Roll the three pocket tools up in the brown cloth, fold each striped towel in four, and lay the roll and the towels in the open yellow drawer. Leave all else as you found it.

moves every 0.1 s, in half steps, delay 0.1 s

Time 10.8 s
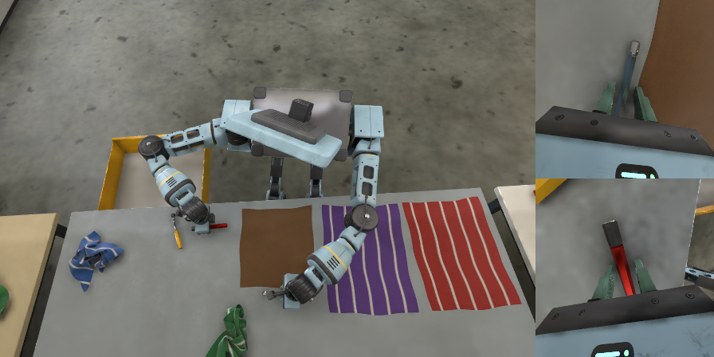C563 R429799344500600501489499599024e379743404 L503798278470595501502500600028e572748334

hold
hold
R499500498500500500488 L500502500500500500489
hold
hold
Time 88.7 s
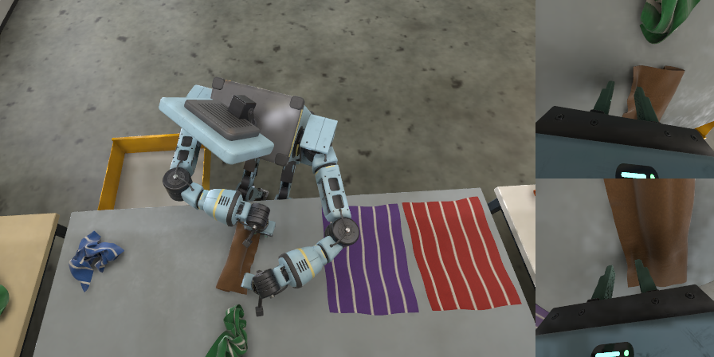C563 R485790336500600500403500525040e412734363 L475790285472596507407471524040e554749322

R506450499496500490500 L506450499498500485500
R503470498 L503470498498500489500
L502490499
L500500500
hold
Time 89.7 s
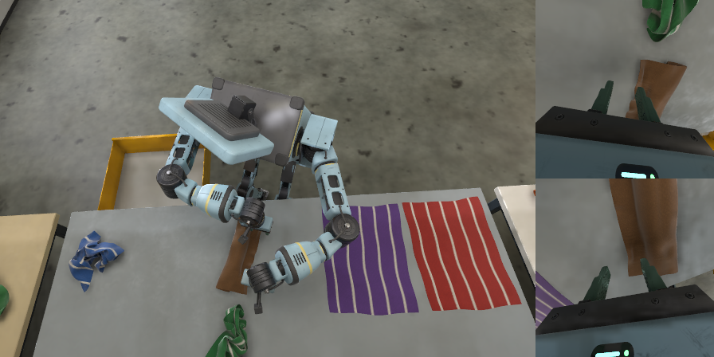C563 R482782336502600500403502525055e407731364 L485779285491600502404490525040e557740323

R454500498 L596484518497500483500
R454502491501500502508 L589492525
R452504483 L584496532
R451504474500500500508 L581494539
R449506468 L578496545e580498542
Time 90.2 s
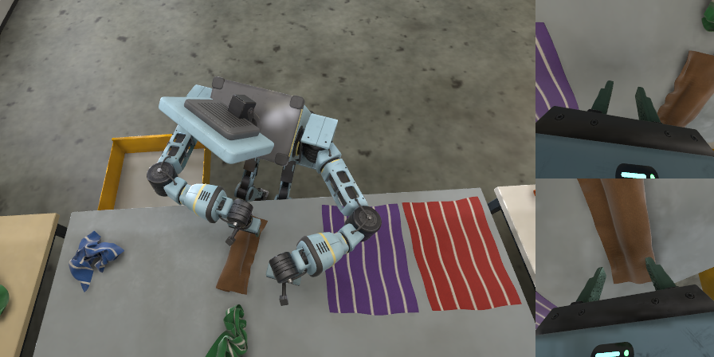C563 R470782334500600500403500525077e397731366 L509776291500600500403500525040e577740330

R453506466500500500506e478500507 L576498549e575494545
R464506468e486502504 L571498552
R474504469e496504500 L566496556
R480510472e501510497 L565500566
R486510474499500503504e503504498 L561500570e564504564
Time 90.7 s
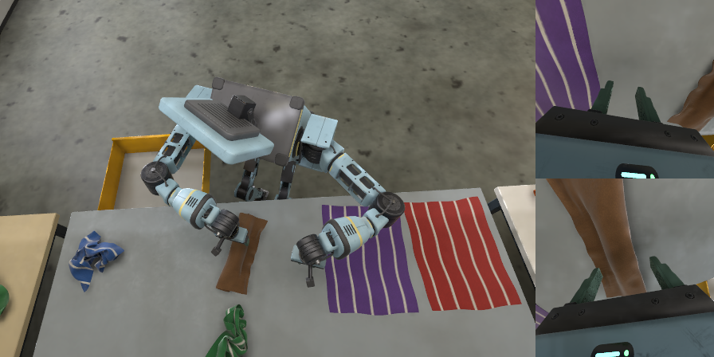C563 R460784325500600500403500525084e394732367 L529776306500600499403500525040e596740344

R490512480 L548500562
R495510484500500500500 L533496545
R497516492 L516502525503500501500
R500512496 L504500507
R500512500
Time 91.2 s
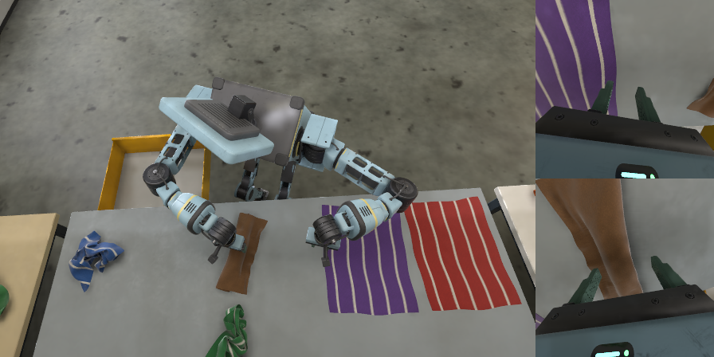C563 R458787321500600500403500525088e395734367 L539776318500600500403500525040e605740353

R501510502
hold
hold
hold
R506508499500500500495
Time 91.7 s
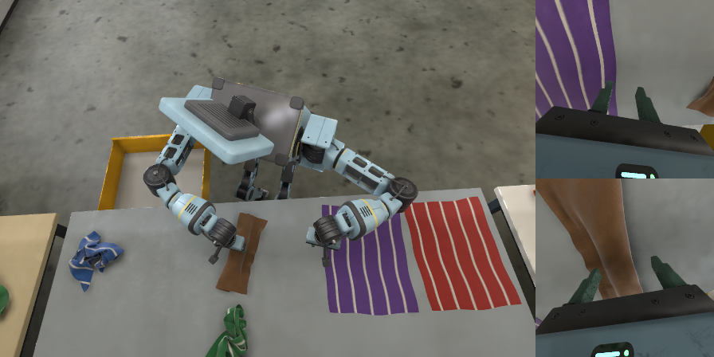C563 R458788321500600500403500525088e395735367 L539776318500600500403500525040e605740353

R512518497500500500490
R514524496
R512524497
R508524497
R502522499
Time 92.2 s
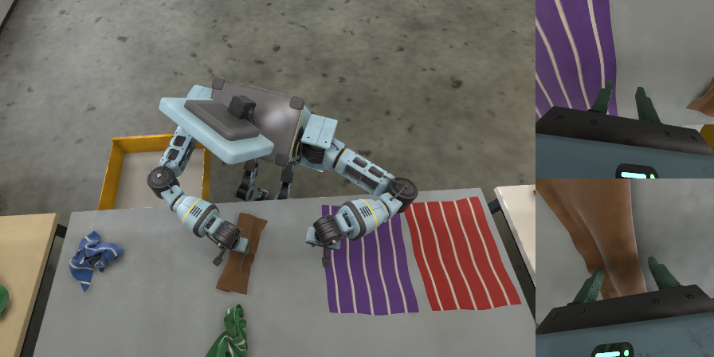C563 R461794320500600500403500525078e398738366 L539776318500600500403500525040e605740353

R500520500
R500518500
R500514500
R500510500
R500506500
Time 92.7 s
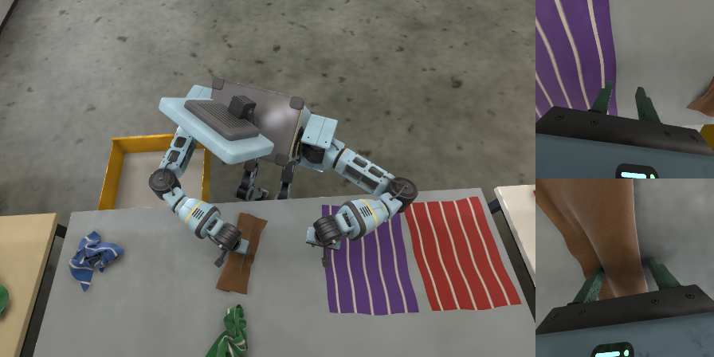C563 R461798320500600500403500525078e398741365 L539776318500600500403500525040e605740353

hold
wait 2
R498500501498500501497
R497500502
R496500500500500500497
hold
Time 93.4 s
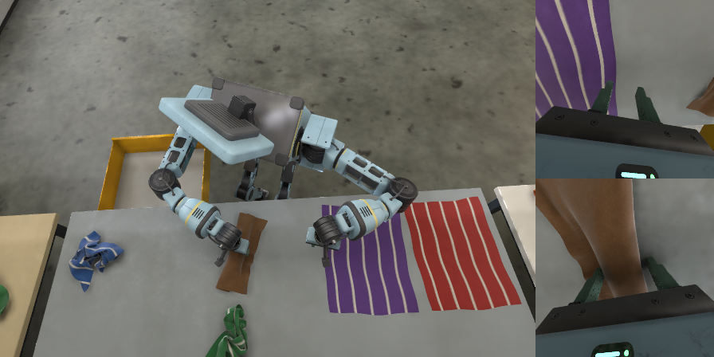C563 R461799320500600500403500525072e397741366 L539776318500600500403500525040e605740353

R498500501500500500497
R497500502
R496500500500500500497
hold
R498500501500500500497
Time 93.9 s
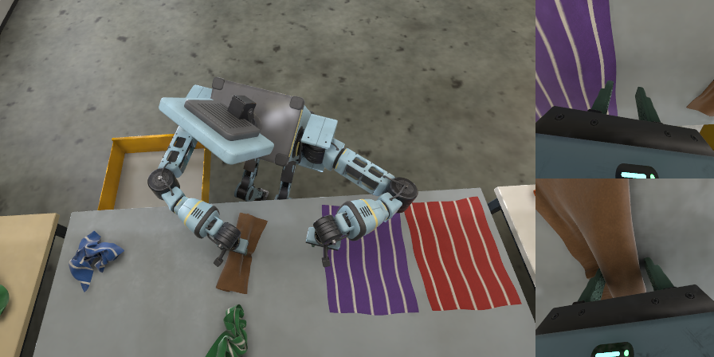C563 R460799320500600500403500525066e396741366 L539776318500600500403500525040e605740353

R497500502
R496500500500500500497
hold
R497500499500500500497
hold
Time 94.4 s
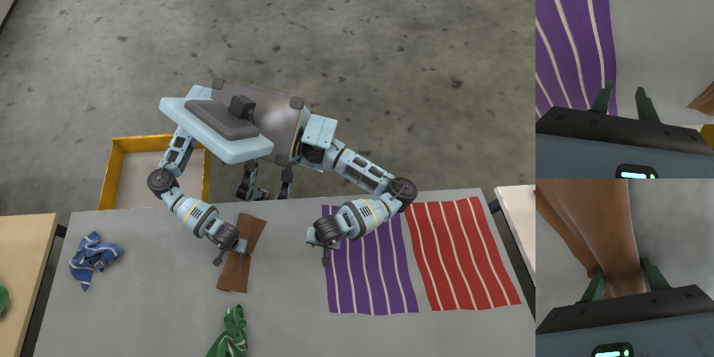C563 R459799320500600500403500525057e396741366 L539776318500600500403500525040e605740353

R498500501500500500497
hold
R498500501500500500497
R500500500
R500500500500500500497
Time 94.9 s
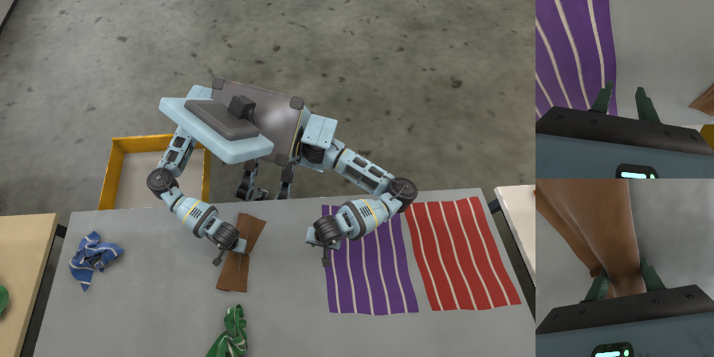C563 R459799320500600500403500525051e395741366 L539776318500600500403500525040e605740353

hold
R500500500500500500497
hold
R500500500500500500497
hold
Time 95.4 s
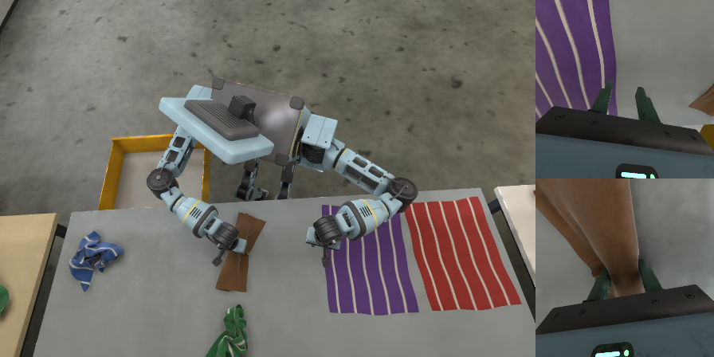C563 R459799320500600500403500525042e395741366 L539776318500600500403500525040e605740353

R500500500500500500497
hold
R500500500500500500497
R500498500
R500490500500500500497e502490499
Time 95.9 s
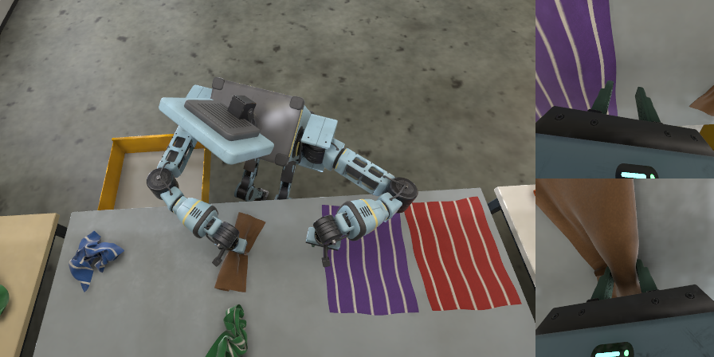C563 R459799320500600500403500525037e395741366 L539776318500600500403500525040e605740353

R500480500e502484499
R500468500e501476502
R500460500e501476502
R500454500
R500456500
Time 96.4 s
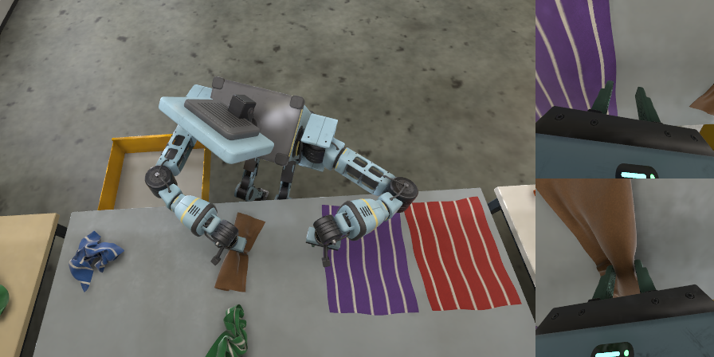C563 R459791321500600500403500525034e395735366 L539776318500600500403500525040e605740353

R502452499
R500458500502500499503
R500464500
R500474500
R502486499
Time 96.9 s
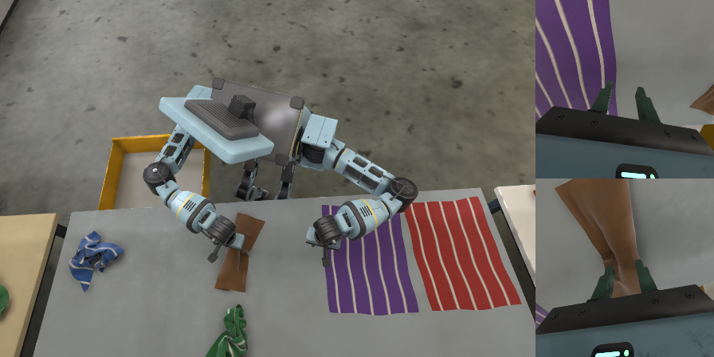C563 R459780320500600500403500525037e396730367 L539776318500600500403500525040e605740353

R500496500
hold
hold
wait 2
R500508500500500500508
R502516499500500500516
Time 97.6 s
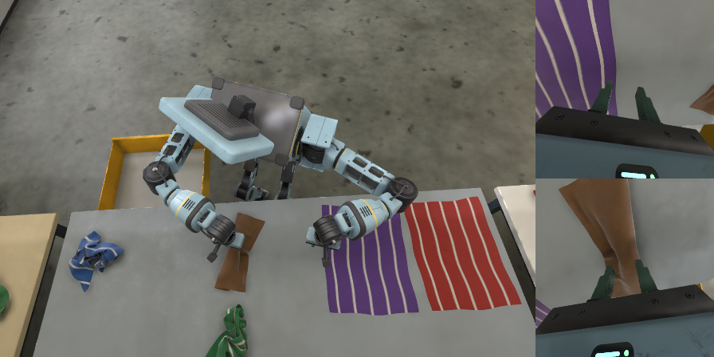C563 R459780320500600500403500525037e396731367 L539776318500600500403500525040e605740353

R502526499
R502530499500500500511
R502532499
R500530500e499510498
R501530502e499510498
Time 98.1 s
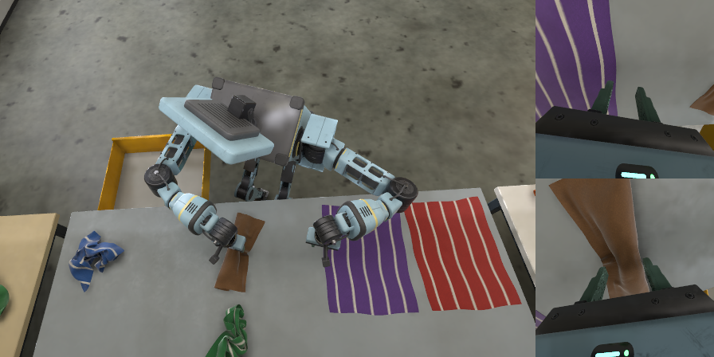C563 R459787320500600500403500525062e396734366 L539776318500600500403500525040e605740353

R500528500e500508500
R500528500e498510501
R500530500e499518498
R499534503e499518498
R500524500e500510500
